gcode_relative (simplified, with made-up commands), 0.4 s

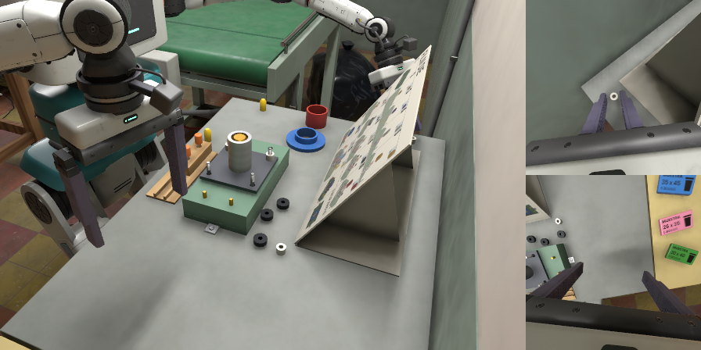R 469 -281 188, 0 0 -100, -15 -99 0, 128. L 672 420 35, 56 -23 -79, -39 -92 0, 28. Base. Camera 836 -555 577, -42 68 -61, 84 54 2

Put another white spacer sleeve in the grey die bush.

T2 G91 G1 X8.4 Y-4.4 Z-13.3
